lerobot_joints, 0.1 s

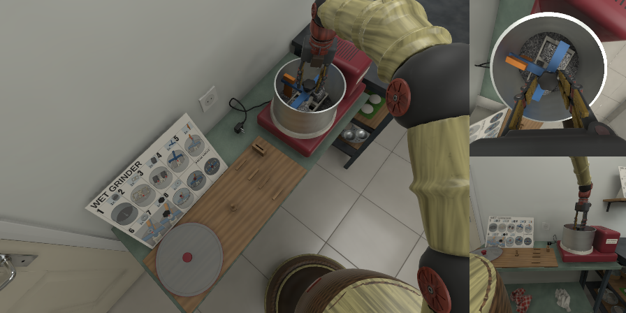R joints 34 47 15 57 0 61 -163, 671 -426 239, 0 0 -100, -78 -62 -1, 51. Torso joints 267. Base. Camera 345 84 951, 36 -18 -91, -63 -77 -10
{"j1.pos": 33.8, "j2.pos": 46.7, "j3.pos": 14.7, "j4.pos": 57.1, "j5.pos": 0.4, "j6.pos": 61.1, "j7.pos": -162.7, "grip.pos": 39, "t1.pos": 267.3, "forward.pos": 0.0, "left.pos": 0.0, "turn_left.pos": 0.0}

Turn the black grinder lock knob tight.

{"j1.pos": 33.8, "j2.pos": 46.6, "j3.pos": 14.7, "j4.pos": 57.2, "j5.pos": 0.4, "j6.pos": 61.1, "j7.pos": -158.8, "grip.pos": 27, "t1.pos": 267.3, "forward.pos": 0.1, "left.pos": 0.2, "turn_left.pos": 0.0}
